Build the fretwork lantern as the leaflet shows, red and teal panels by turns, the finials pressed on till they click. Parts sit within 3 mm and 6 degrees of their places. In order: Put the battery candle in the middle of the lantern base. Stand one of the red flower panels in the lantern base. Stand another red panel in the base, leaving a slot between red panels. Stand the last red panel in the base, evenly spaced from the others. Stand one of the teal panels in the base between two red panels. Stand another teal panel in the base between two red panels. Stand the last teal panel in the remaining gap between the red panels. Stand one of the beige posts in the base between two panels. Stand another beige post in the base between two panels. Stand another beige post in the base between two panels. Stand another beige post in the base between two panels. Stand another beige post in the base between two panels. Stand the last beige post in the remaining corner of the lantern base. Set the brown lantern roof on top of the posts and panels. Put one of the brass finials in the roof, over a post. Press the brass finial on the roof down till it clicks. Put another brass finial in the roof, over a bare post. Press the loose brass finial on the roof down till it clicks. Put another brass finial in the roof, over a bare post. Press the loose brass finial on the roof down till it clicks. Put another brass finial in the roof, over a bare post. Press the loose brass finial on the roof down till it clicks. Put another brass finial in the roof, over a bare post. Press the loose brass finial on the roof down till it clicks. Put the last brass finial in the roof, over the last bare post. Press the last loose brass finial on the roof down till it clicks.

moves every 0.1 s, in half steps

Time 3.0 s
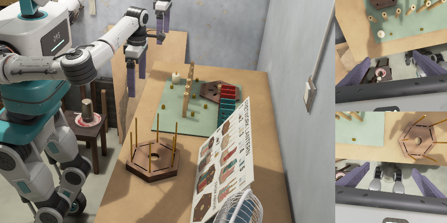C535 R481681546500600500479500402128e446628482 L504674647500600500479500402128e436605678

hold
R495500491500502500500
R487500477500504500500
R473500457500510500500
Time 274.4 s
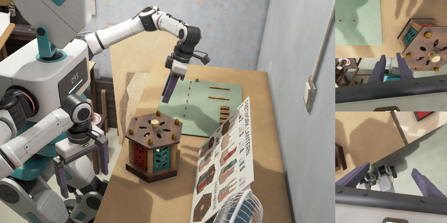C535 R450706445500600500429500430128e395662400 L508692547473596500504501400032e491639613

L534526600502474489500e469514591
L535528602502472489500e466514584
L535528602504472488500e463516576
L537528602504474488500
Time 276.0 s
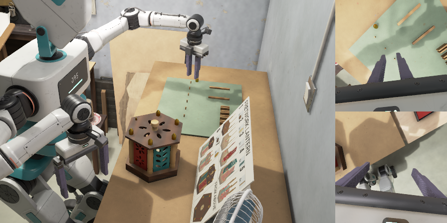C535 R450706445500600500429500430128e395662400 L540716634504600506576501434032e467656655

L532526606512472491500e500502500
L529526594510474494500
L526524580509480495500
L516522554507488495500
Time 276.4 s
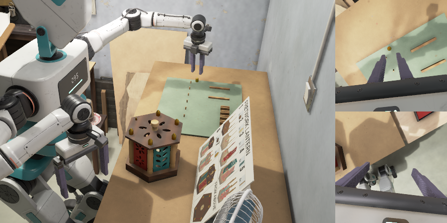C535 R450706445500600500429500430128e395662400 L548722658507599514588501452032e468657654

L509518529505492496500
L504508511
L503502503
L502500499
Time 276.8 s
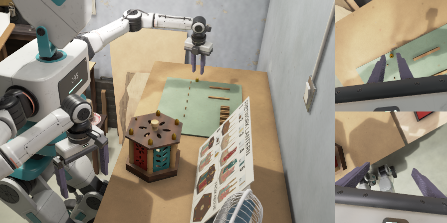C535 R450706445500600500429500430128e395662400 L549725662508598517589500455032e469658654

hold
hold
hold
L499510496498500501500
L496524495
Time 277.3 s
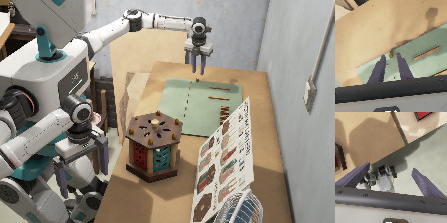C535 R450706445500600500429500430128e395662400 L549726661508598516589500455032e469658654

L497540497498500501500
L499548498
L500542500
L500528500
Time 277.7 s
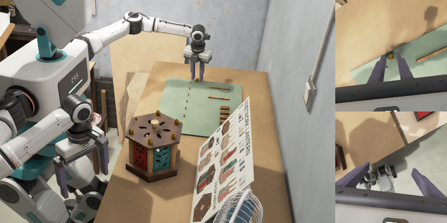C535 R450706445500600500429500430128e395662400 L549735661507599516589500455032e469661654

L500512500
hold
L500500500
L500500500500500500468
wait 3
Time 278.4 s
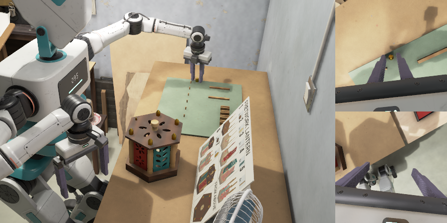C535 R450706445500600500429500430128e395662400 L549736661507599515589500455032e469661654

hold
hold
hold
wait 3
L500476500
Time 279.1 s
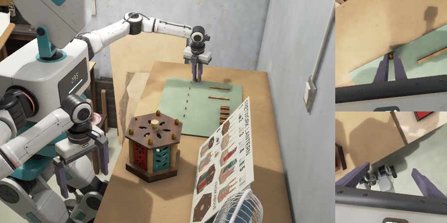C535 R450706445500600500429500430128e395662400 L549736661507599515589500455015e469661654

L498454494
L486444469500508500500
L475448441500516500500
L466458421500520500500e472490517
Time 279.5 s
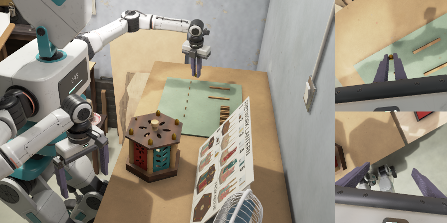C535 R450706445500600500429500430128e395662400 L546725654509598515586500450015e466659656

L459470411498522501500e477490513
L457476405499522503500
L457478405499524503500
L457476403499524503500
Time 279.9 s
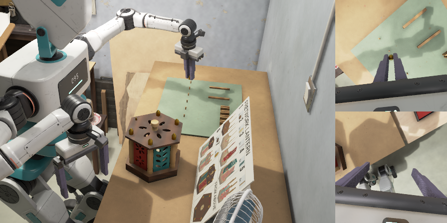C535 R450706445500600500429500430128e395662400 L537719635512598514577500436015e462658659

L457476403499524503500
L458476402498524501500
L458476402498524501500
L457476403499524503500
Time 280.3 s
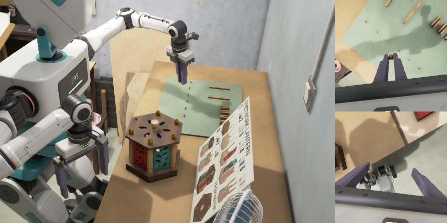C535 R450706445500600500429500430128e395662400 L527714614514598511564500423015e463656658

L457476405499524503500e523470481
L457478405499524503500
L458476402498524501500
L458478402498524501500
